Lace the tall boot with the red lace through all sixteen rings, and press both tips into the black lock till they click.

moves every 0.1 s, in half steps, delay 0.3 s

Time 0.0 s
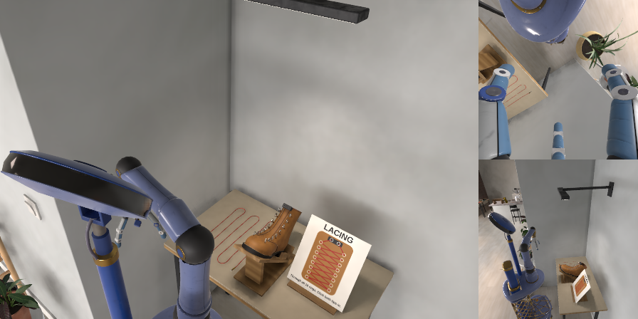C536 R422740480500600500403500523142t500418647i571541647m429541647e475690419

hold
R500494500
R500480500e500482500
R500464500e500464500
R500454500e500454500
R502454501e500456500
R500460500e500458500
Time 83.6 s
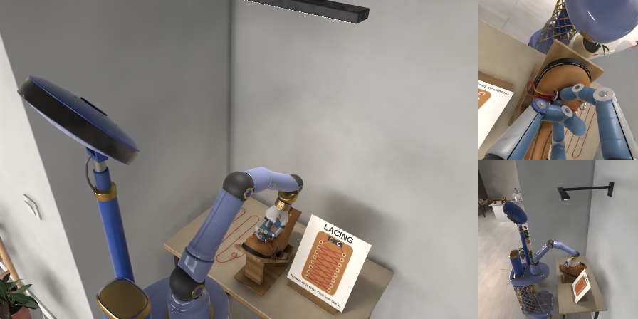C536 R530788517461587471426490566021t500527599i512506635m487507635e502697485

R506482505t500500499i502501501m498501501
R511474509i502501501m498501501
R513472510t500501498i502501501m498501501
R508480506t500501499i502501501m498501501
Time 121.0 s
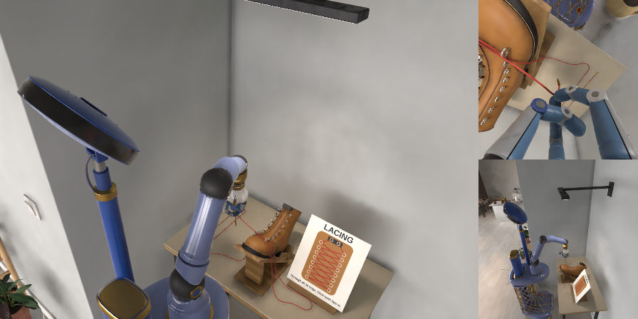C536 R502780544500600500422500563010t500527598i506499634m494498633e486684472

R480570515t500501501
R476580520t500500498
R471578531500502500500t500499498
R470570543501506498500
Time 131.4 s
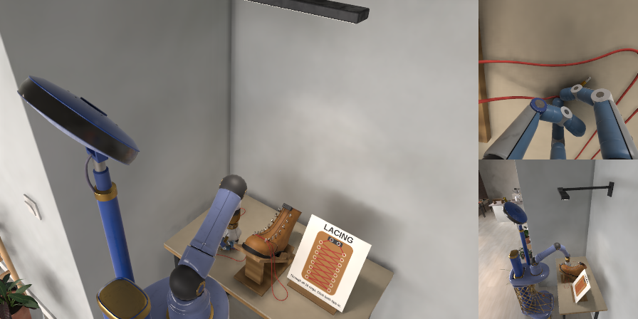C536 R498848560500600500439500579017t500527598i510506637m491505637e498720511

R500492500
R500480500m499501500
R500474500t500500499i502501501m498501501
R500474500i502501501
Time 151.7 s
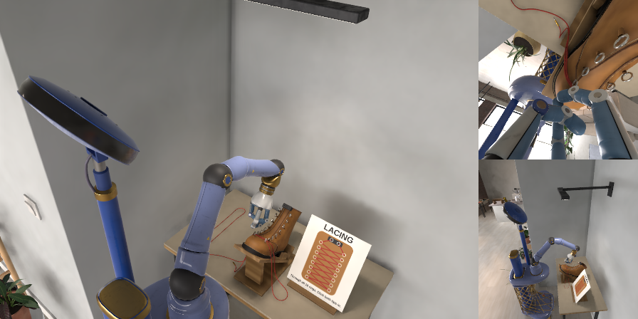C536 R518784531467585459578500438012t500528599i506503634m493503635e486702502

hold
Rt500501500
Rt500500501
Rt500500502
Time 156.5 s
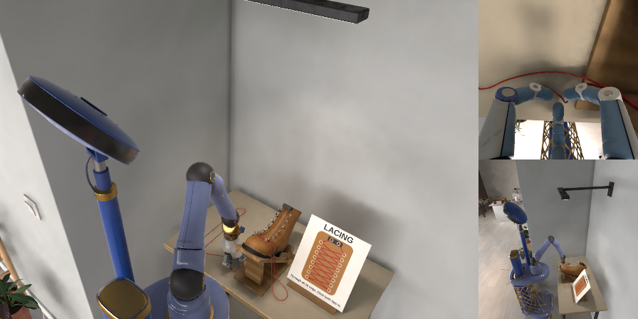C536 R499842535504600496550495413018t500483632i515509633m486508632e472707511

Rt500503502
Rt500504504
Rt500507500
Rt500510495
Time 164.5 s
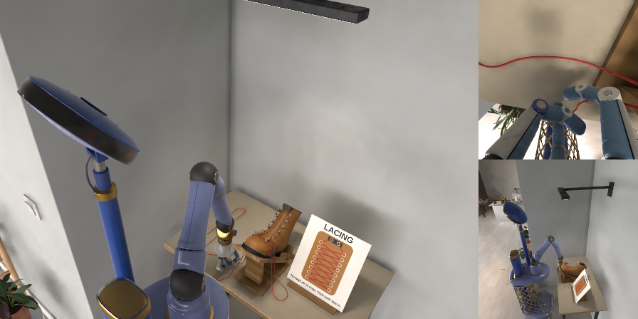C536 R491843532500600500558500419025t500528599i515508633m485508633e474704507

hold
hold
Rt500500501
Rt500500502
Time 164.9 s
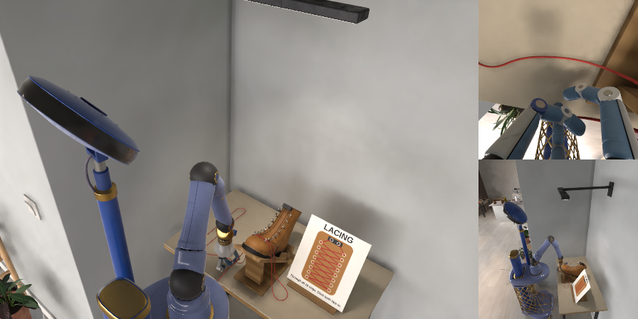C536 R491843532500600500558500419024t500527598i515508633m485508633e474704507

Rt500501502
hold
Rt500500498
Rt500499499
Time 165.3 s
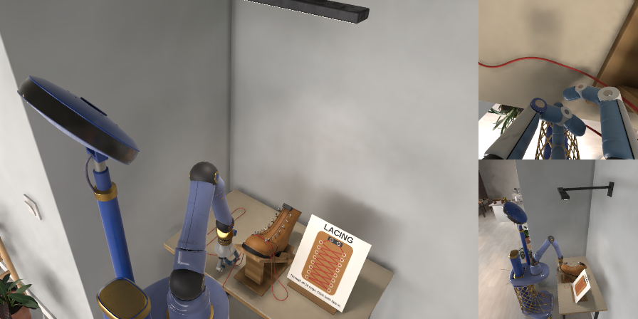C536 R491843532500600500558500419024t500527599i515508633m485508633e474704507

hold
Rt500499499
hold
Rt500501500
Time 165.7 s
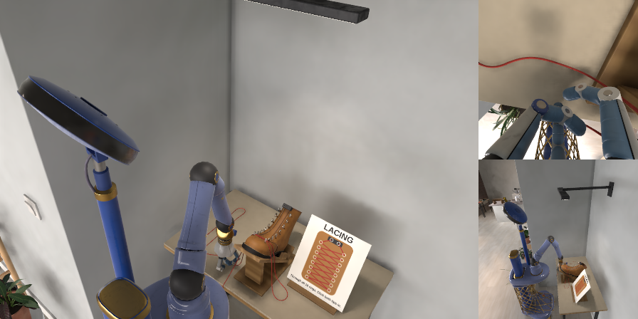C536 R491843532500600500558500419024t500527598i515508633m485508633e474704507

Rt500501501
Rt500501502
Rt500500502
hold
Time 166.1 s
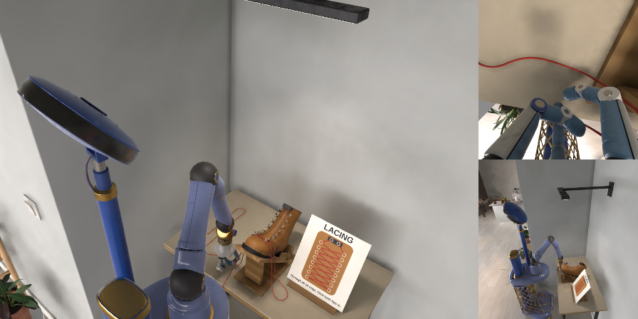C536 R491843532500600500558500419024t500527598i515508633m485508633e474704507

Rt500499499
R499498502498496499500
R497492503493486497500
R490486507486474492500t500500499
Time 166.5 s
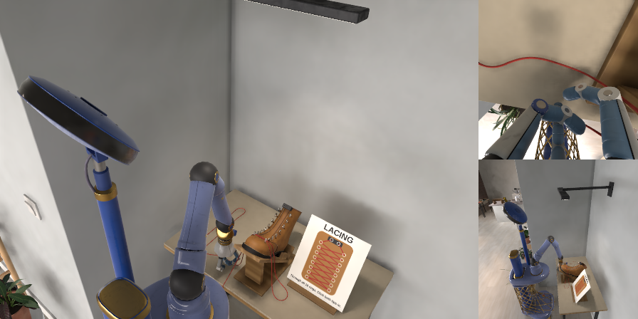C536 R491843532500600500558500419025t500527600i515508633m485508633e474704507

R484482510482462487500
R482478511478452486500
R484476510476448485500t500500501
R485478509474448484500t500501502
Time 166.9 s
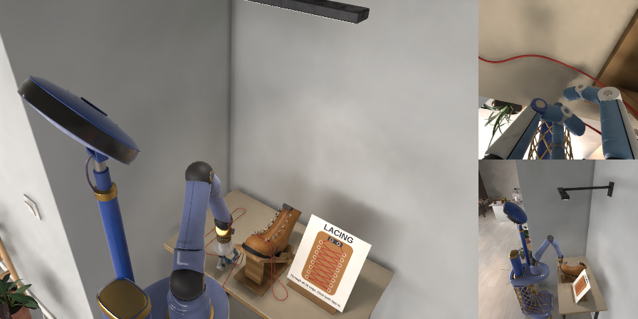C536 R490841532504600494569493428024t500527598i515508633m485508633e464705509

R487482505474450484500
R492482499472452483500
R501484487470454478500t500499499
R509486475471458472500
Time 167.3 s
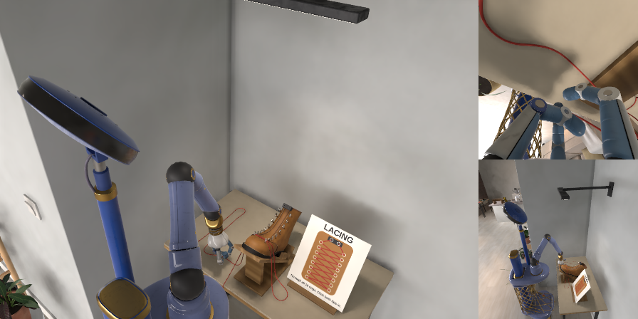C536 R487836534520596481588474461025t500527599i515508633m485508633e450707509

R518490464468462468500
R524494456467464466500t500500499
R528496453469464466500
R523496458472468470500e439542494
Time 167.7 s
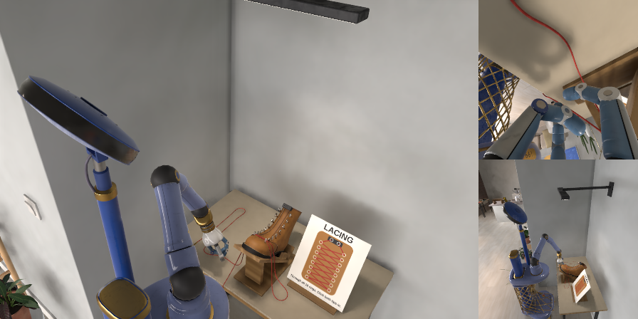C536 R488832530543586472589455498024t500527599i515508633m485508633e435712509

R518498469479478478500t500500501e456534496
R511500481486486487500
R504500491t500501502
hold
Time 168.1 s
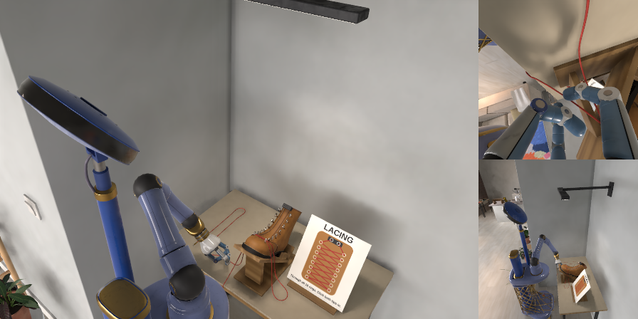C536 R494831521569566469573439531024t500527598i515508633m485508633e423721508

Rt500500498
Rt500499499
R501504498t500499499
R504514495t500499499
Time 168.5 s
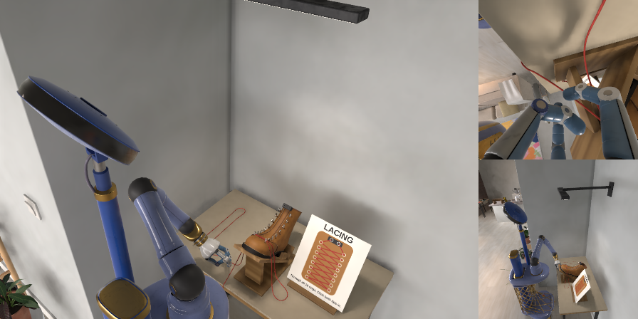C536 R495831520571563469570438535025t500528599i515508633m485508633e421722508

R507522494
R509522495t500501500
R511518496t500501501
R511512496t500501502
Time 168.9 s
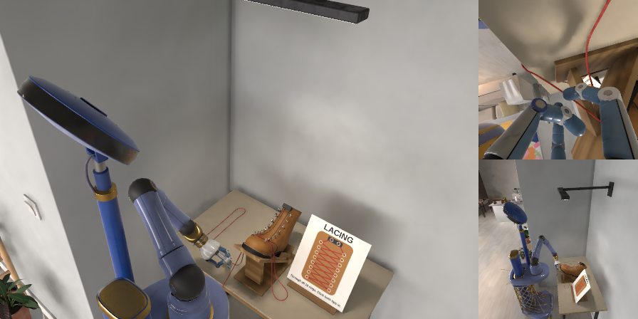C536 R496833519571563469570438535024t500526597i515508633m485508633e421725509

R508508497t500500502
hold
Rt500499499
hold
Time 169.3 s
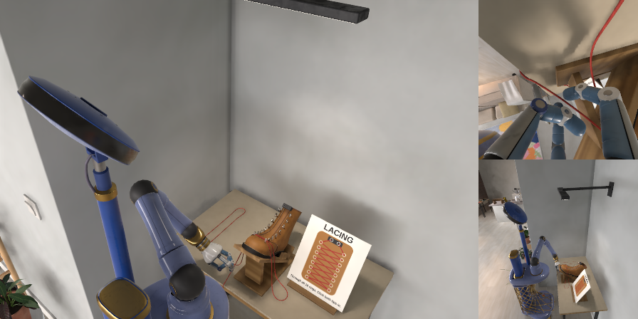C536 R498837518571563469570438535025t500527599i515508633m485508633e421727511

hold
R501502498t500500499
hold
Rt500501501
hold
Rt500501502
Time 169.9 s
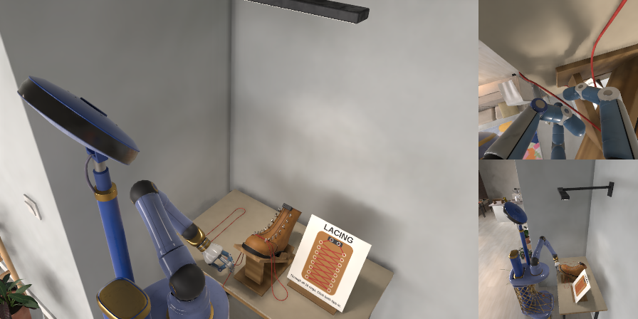C536 R498837518571563469570438535025t500527599i515508633m485508633e421728511

Rt500501502
Rt500500501i496498501m504498501
Rt500499498
Rt500499499i496498501m504498501
Rt500499498i495498501m504498501
Ri495497500m505497500
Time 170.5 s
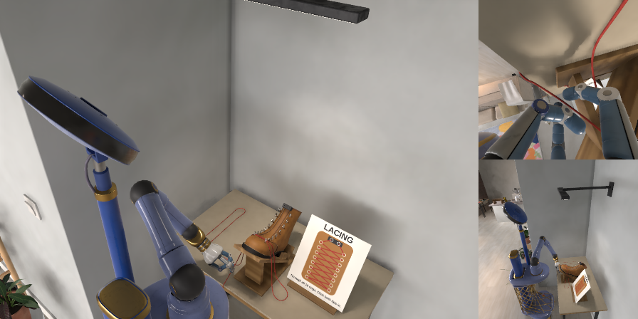C536 R498837518571563469571438535022t500528600i513507634m488507633e421728511

Ri495497499m505497500
Rt500500501i494496497m506497498
Ri494496497m506497497
Rt500501502i493497497m506497497
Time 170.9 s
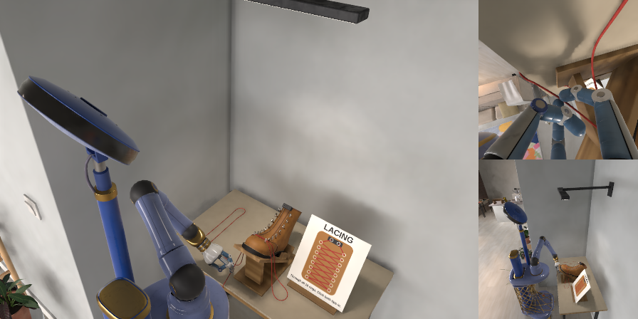C536 R498837518571563469571438535013t500527598i508504634m492504634e421728511

Rt500501502i493497497m507497497
Rt500501501i493498496m507498496
Rt500500498i492498495
Rt500499498i492498495m508498495
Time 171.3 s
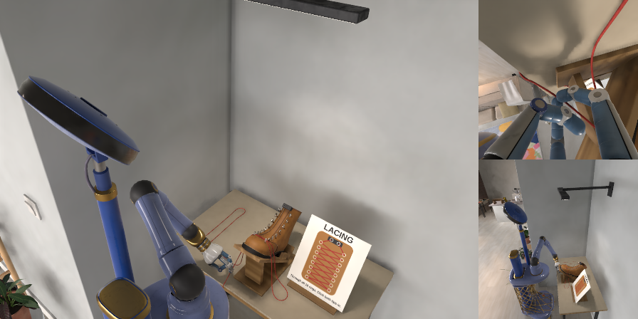C536 R498837518571563469571438535011t500528600i506502634m493502634e421728511

hold
Rt500499499i494499500m506500500
Ri491498494m509498494
Rt500500501
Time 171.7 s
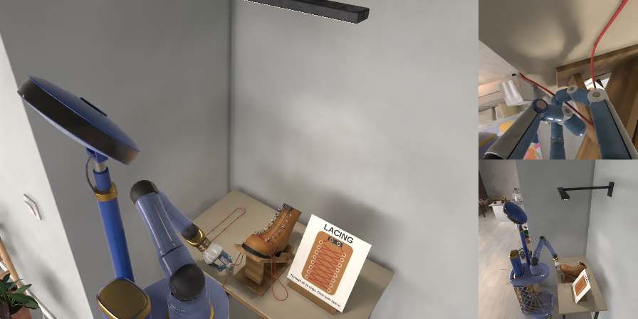C536 R498837518571563469571438535010t500527598i506500634m493501634e421728511

Rt500501501i491498493m509498493
Rt500501502
Rt500501502m510499494
hold
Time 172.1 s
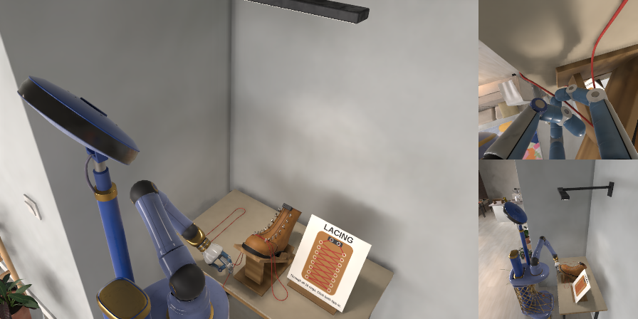C536 R498837518571563469571438535011t500527599i506499635m493500634e421728511

Rt500499498
Rt500499499
Rt500499498
hold
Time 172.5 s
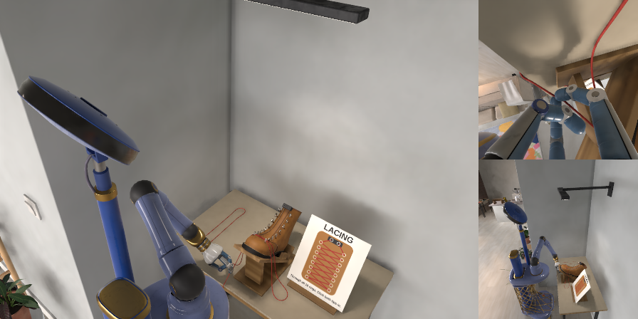C536 R498837518571563469571438535011t500528600i506499635m493500634e421728511

hold
R494488504
R485478509t500501501
R480474511t500501502
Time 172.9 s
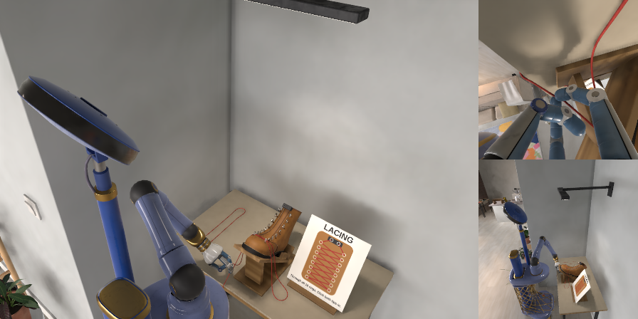C536 R498837518571563469571438535011t500527598i506499635m493500634e421728511

R480472511
R481470513503504503500
R482464516507508510500t500499498
R484454521513514519500t500499498
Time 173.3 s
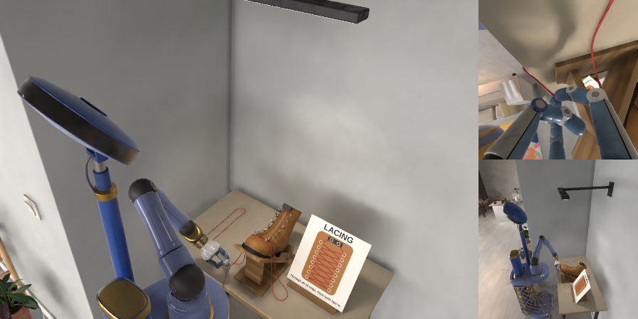C536 R494832520571563469571438535011t500528600i506499635m493499634e421723508

R486446527520520529500
R487442529522522534500
R487442529523524537500
R488446536523526537500
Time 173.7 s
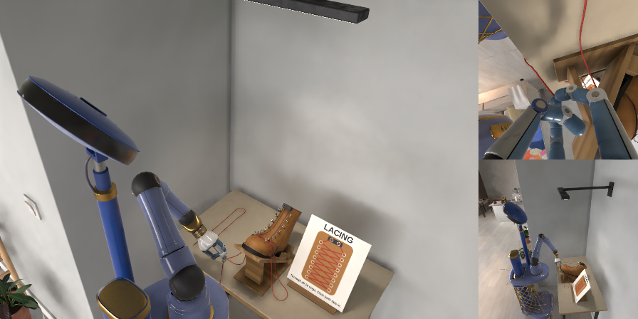C536 R490822524558575470581446522011t500527598i506499635m493500634e430709503

R490452542524528535500t500501501
R495458550525536527500t500501502
R496466557526542520500t500501502
R499474561525546518500
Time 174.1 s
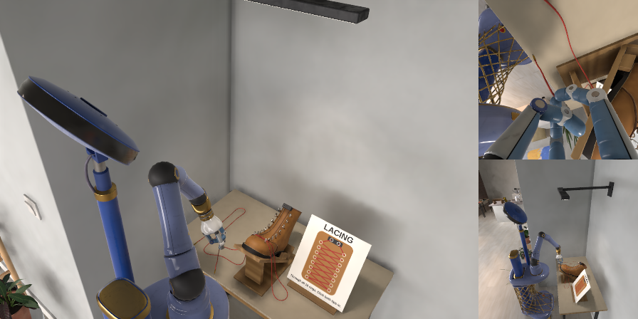C536 R486811532531592476594467498011t500527598i506499635m493500634e447695495

R501478562523544517500t500499498
R503480563523544517500t500499499
R502482560524542515500t500499498
R502486549521536512500
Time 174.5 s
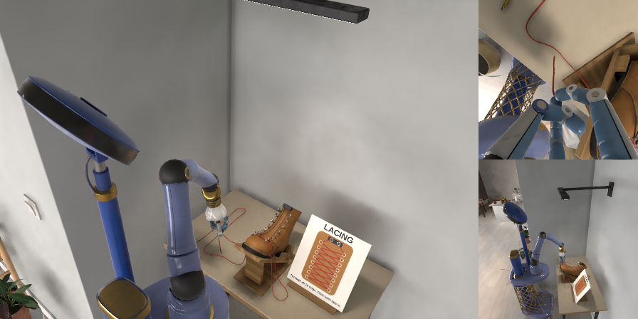C536 R485805545512598487591484463011t500528600i506499635m493500634e454693495

R501490536514526508500
R500496520508514506500t500500501
R499498506
Rt500501502
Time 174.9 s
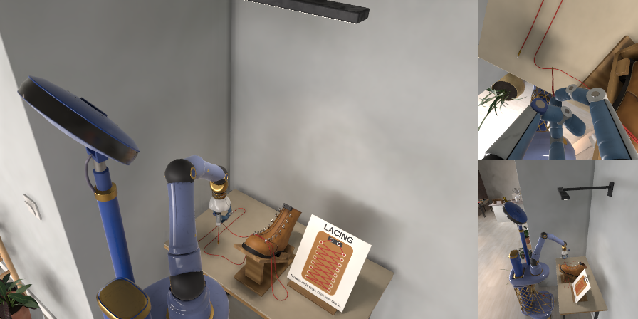C536 R486802556501600498579498439011t500527598i506499635m493500634e457694496

Rt500501502
hold
Rt500499498
Rt500499498
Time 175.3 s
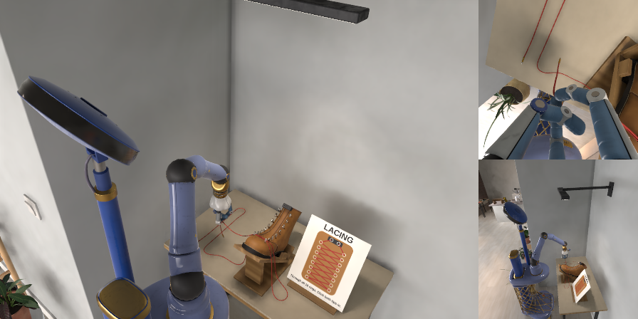C536 R485802557500600500578500438011t500528600i506499635m493500634e458694496

hold
Rt500500499
hold
Rt500500501
